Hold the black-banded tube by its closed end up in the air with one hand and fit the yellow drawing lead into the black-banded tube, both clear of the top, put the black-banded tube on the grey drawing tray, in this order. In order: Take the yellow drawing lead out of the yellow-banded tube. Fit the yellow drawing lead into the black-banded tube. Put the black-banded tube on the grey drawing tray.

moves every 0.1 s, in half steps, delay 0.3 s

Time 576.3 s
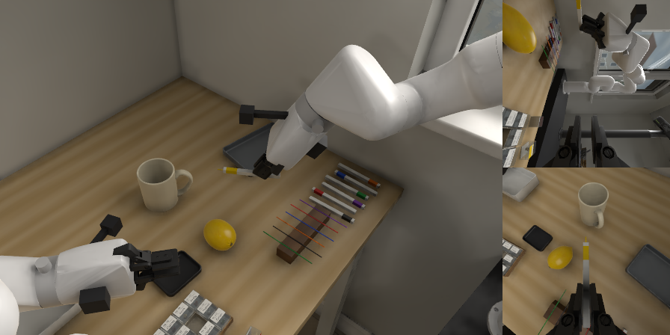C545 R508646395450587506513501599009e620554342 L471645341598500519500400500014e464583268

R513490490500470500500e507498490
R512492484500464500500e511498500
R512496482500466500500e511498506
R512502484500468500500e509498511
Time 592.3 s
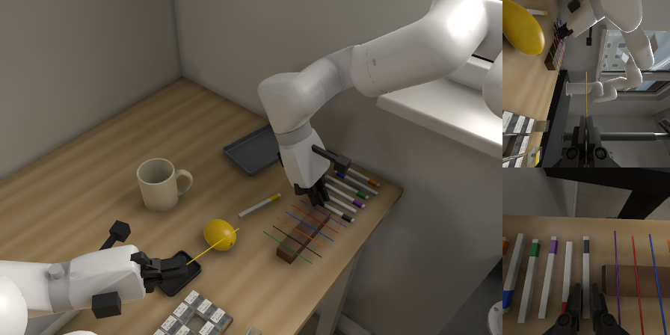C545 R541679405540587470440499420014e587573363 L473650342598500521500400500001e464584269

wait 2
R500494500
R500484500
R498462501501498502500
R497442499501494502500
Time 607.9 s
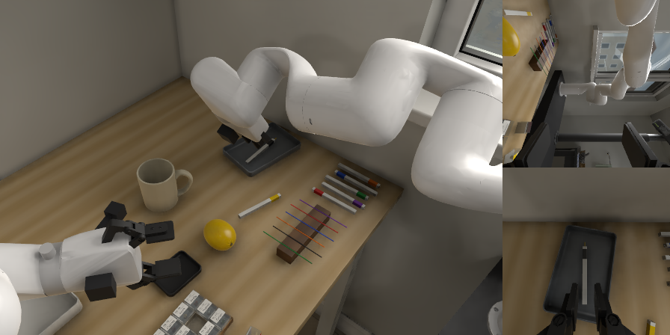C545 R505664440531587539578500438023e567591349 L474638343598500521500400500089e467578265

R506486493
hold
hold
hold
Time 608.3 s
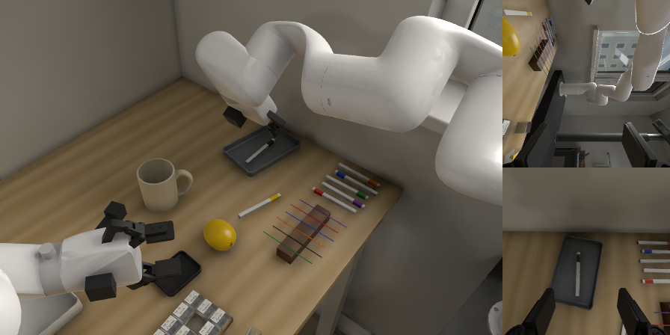C545 R509652437531587539578500438087e571584345 L474638343598500521500400500089e467578265

hold
hold
hold
hold
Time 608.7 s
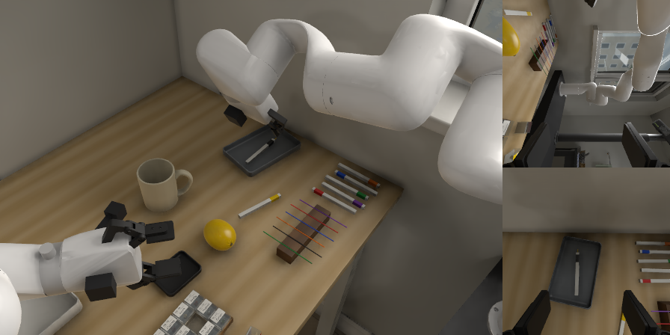C545 R509651437531587539578500438089e571584345 L474638343598500521500400500089e467578265

R500500500
hold
hold
hold
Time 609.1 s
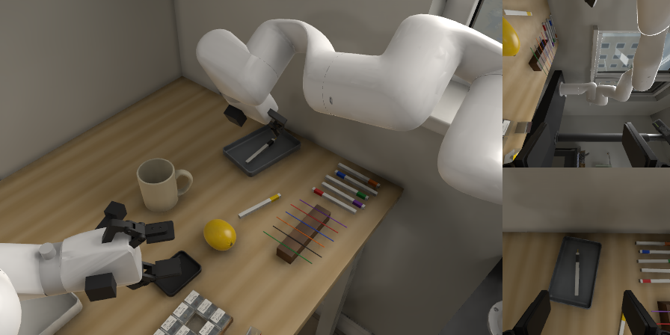C545 R509651437531587539578500438089e571584345 L474638343598500521500400500089e467578265

hold
hold
hold
hold
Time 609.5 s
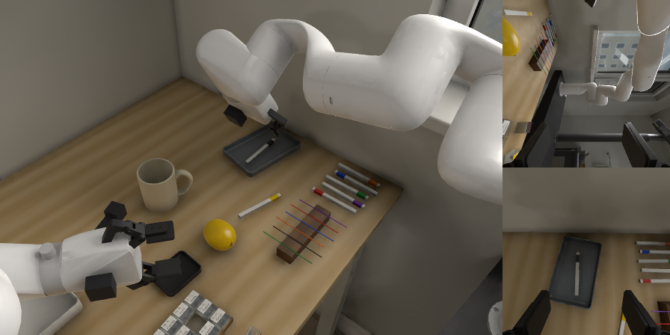C545 R509651437531587539578500438089e571584345 L474638343598500521500400500089e467578265

done
